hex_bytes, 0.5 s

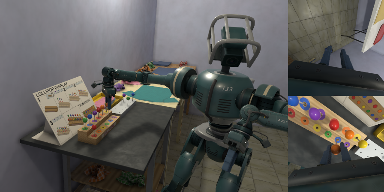R -183 520 1279, 1 100 1, -46 0 89, 25. L 322 478 668, -38 82 -42, -54 -57 -61, 28. Base. Camera 659, 2 33 94, 100 -7 0

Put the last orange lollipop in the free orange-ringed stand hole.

ADB4AA7FC800800800D09800800800800800800BE7800800800
